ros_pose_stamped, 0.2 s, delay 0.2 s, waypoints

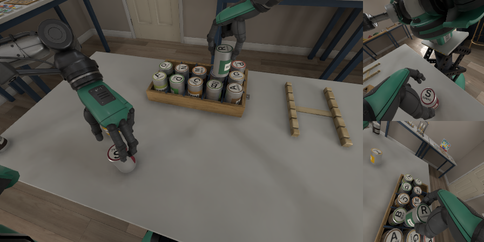R 600 47 997, 0 1 -100, 34 94 1, 43, tips 15 15 124, 24 74 126, 7 73 126, -10 43 56, -22 42 51. L 272 243 932, -28 8 -96, 26 96 0, 74, tips 15 -2 125, 24 -91 126, 6 -91 125, -10 -40 66, -21 -39 60. Base. Head 17 43. Camera 152 24 1245, 57 21 -79, 29 -96 -5
right_pose: {position: {x: 0.5999, y: 0.0475, z: 0.9971}, orientation: {x: 0.174, y: 0.985, z: 0.006, w: 0.001}}
right_gripper: {position: 0.0431}
right_thumb: {thumb_x: 0.0154, thumb_y: 0.0155, thumb_z: 0.1244}
right_index: {index_x: 0.0240, index_y: 0.0737, index_z: 0.1256}
right_middle: {middle_x: 0.0069, middle_y: 0.0734, middle_z: 0.1257}
right_ring: {ring_x: -0.0103, ring_y: 0.0428, ring_z: 0.0559}
right_little: {little_x: -0.0220, little_y: 0.0421, little_z: 0.0509}
left_pose: {position: {x: 0.2716, y: 0.2425, z: 0.9320}, orientation: {x: -0.131, y: -0.981, z: -0.020, w: 0.143}}
left_gripper: {position: 0.0740}
left_thumb: {thumb_x: 0.0145, thumb_y: -0.0020, thumb_z: 0.1245}
left_index: {index_x: 0.0240, index_y: -0.0911, index_z: 0.1255}
left_middle: {middle_x: 0.0064, middle_y: -0.0909, middle_z: 0.1253}
left_ring: {ring_x: -0.0096, ring_y: -0.0402, ring_z: 0.0661}
left_little: {little_x: -0.0214, little_y: -0.0392, little_z: 0.0595}
base: {forward: 0.0000, left: 0.0000, turn_left: 0.000}
head: {pan: 0.298, tilt: 0.751}

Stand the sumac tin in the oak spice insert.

right_pose: {position: {x: 0.6819, y: 0.0545, z: 0.9962}, orientation: {x: 0.300, y: 0.954, z: 0.003, w: 0.007}}
right_gripper: {position: 0.0288}
right_thumb: {thumb_x: 0.0163, thumb_y: 0.0305, thumb_z: 0.1222}
right_index: {index_x: 0.0228, index_y: 0.0657, index_z: 0.1243}
right_middle: {middle_x: 0.0068, middle_y: 0.0664, middle_z: 0.1239}
right_ring: {ring_x: -0.0097, ring_y: 0.0416, ring_z: 0.0561}
right_little: {little_x: -0.0213, little_y: 0.0413, little_z: 0.0517}
left_pose: {position: {x: 0.2718, y: 0.2426, z: 0.9321}, orientation: {x: -0.131, y: -0.981, z: -0.020, w: 0.143}}
left_gripper: {position: 0.0743}
left_thumb: {thumb_x: 0.0146, thumb_y: -0.0021, thumb_z: 0.1245}
left_index: {index_x: 0.0240, index_y: -0.0913, index_z: 0.1255}
left_middle: {middle_x: 0.0064, middle_y: -0.0911, middle_z: 0.1253}
left_ring: {ring_x: -0.0097, ring_y: -0.0402, ring_z: 0.0656}
left_little: {little_x: -0.0213, little_y: -0.0388, little_z: 0.0599}
base: {forward: -0.0004, left: 0.0003, turn_left: 0.000}
head: {pan: 0.296, tilt: 0.748}
